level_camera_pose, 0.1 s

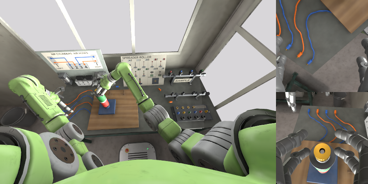R -282 547 358, -80 59 -14, -18 0 98, 45, tips 19 -31 147, 18 31 147, -18 31 147, -18 -31 147. L -493 612 272, 4 100 4, 71 0 -71, 126, tips 18 74 147, 18 -74 147, -18 -74 147, -18 74 147. Base. Camera 855, 0 85 53, 100 0 0
R430637340420559486482500598045t500500500i500500500m500500500r500500500 L377653318504600504571500429126t500500500i500500500m500500500r500500500 B500500500

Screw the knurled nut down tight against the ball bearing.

R430637340421560486482500598044t500503500i500498500m500498500r500502500
